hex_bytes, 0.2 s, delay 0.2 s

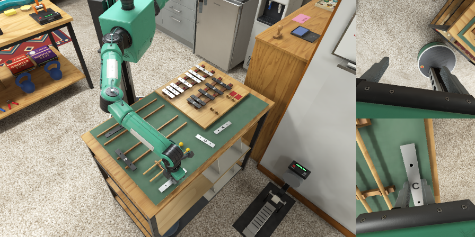R -24 1033 515, 0 100 0, 67 0 -74, 23. L 171 743 1653, 0 100 0, -33 0 -94, 110. Base. Camera 1054, 0 76 65, 100 0 0

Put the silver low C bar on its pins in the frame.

8757B9666807803847DD3800800800800800800000800800800
